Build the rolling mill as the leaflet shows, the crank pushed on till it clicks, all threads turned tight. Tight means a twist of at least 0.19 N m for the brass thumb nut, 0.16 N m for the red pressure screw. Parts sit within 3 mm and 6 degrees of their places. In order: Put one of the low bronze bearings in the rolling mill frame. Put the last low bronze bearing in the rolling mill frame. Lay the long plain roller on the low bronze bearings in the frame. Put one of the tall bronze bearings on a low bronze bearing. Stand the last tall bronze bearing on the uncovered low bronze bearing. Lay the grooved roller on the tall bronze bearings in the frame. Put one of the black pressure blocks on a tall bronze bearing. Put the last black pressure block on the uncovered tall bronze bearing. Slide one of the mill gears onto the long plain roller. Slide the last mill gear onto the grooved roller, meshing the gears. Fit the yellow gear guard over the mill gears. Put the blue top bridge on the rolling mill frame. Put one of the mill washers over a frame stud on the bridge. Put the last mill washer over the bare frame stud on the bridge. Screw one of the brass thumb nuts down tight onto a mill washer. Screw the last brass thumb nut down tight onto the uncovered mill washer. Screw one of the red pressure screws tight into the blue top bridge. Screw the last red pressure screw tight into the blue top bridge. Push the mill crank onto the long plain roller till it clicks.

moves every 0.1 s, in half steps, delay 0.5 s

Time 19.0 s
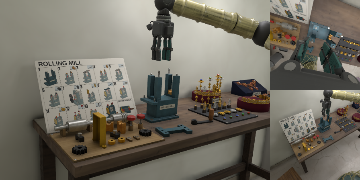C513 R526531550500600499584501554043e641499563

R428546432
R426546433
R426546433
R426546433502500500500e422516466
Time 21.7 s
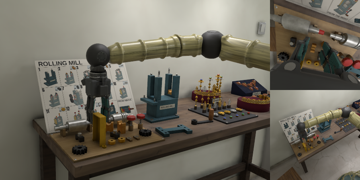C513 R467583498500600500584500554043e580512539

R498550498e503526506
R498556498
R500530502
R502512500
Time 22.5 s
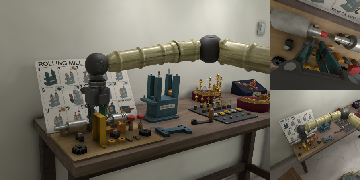C513 R467591498501600500583499555019e579517538

R498500498
R498490500
R500474500
R502462500
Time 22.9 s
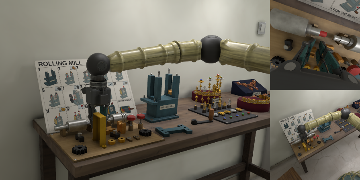C513 R468591498500600499583500555019e580517539

R500466498
R498476498
R498486500
R500490500
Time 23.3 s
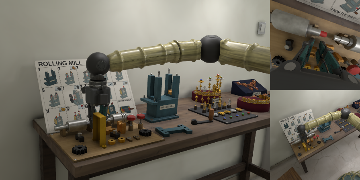C513 R467590498500600499583500555020e580517539

hold
hold
hold
hold
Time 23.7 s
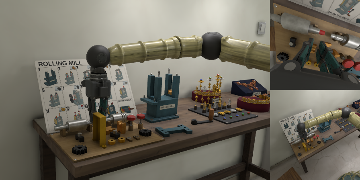C513 R467583498500600499583500555020e580514539

hold
R502508498
R502518498
R502528500
R500532500500502500500
R500530500
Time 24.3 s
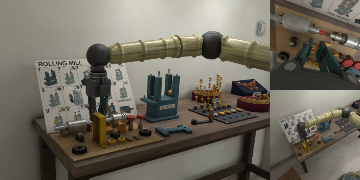C513 R467583498500600499583500555020e580513539

R500524500
R500516500
R500510500
hold
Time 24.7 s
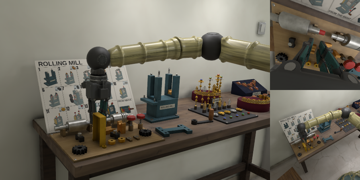C513 R467586498500600499583500555020e580515539

hold
R500500500
R500488500
R500474500
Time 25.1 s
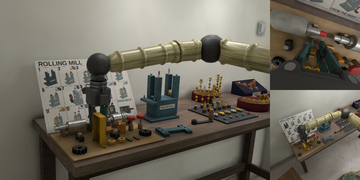C513 R467591498500600499584500554020e580517539

R500462498
R500466498
R500476498
R500486500
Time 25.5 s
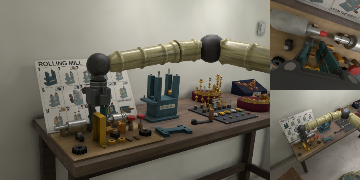C513 R467591498500600500584500554020e580517539

R500492500
hold
hold
hold
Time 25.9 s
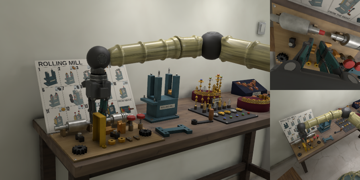C513 R467584498500600499584500554020e580514539

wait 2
R502488498
R502476498e502498502
R503468495
R507472491
R510482484
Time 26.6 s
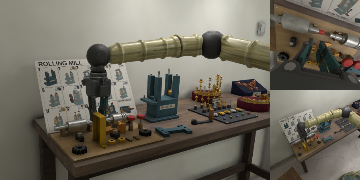C513 R467583498500600499584500554020e580513539

R511494480
R511508482
R508518489
R503522493
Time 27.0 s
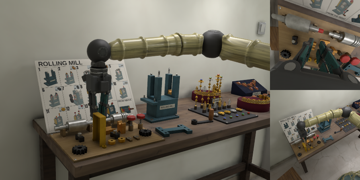C513 R468578497500600499584500554020e581512539

R500522498
R500516498
R500510500
hold
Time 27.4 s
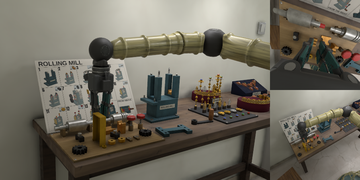C513 R470578494500600500584500554020e582511540

hold
hold
hold
hold
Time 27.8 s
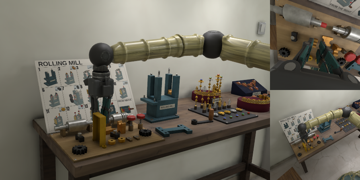C513 R470582493500600499584500554020e581512540

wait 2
R500508498
R500518498502498500500
R500528498
R500532500
R500530500
R500524500
R500516500
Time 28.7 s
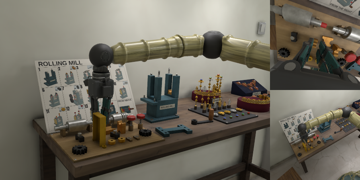C513 R470583493500600499584500554020e581513540

R502510498
hold
hold
hold
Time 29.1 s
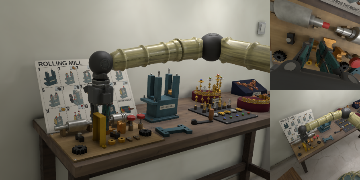C513 R470590493500600500583500555020e580516539

R500500500500500500479
hold
hold
hold
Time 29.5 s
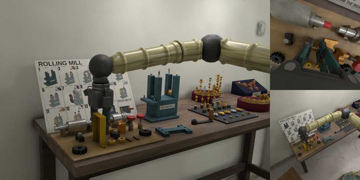C513 R470592493500600500583500555020e580517539

hold
hold
R500486500
R500472500
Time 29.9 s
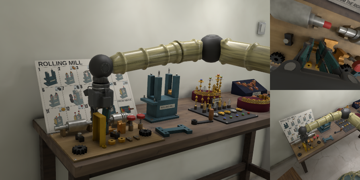C513 R470592493500600500583500555017e580517539

R505458503
R510450513
R523448531
R538450545
R550446557e557484538
R553440564
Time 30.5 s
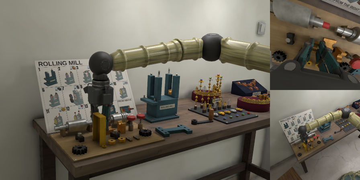C513 R470588493500600500583500555017e581515540

R555438568
R555438568
R555438568
R555438568
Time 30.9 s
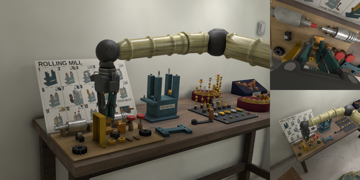C513 R478575503500600500583500555017e591509546

R555440566
R555440566
R557438568e564492522
R555438568
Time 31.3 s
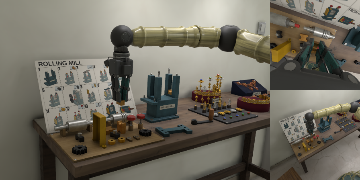C513 R488564516500600500583500555017e602506552

R555438568
R555438566
R555442564
R550448561
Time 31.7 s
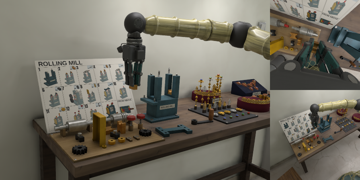C513 R501551531500600500583500555017e616501557

R543466552
R533488541
R525514528
R515530518
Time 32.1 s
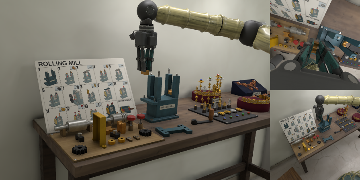C513 R514536547500600500583500555017e633499562

R508534509500502500500
R502528502e507518505
R500518498
R500508498
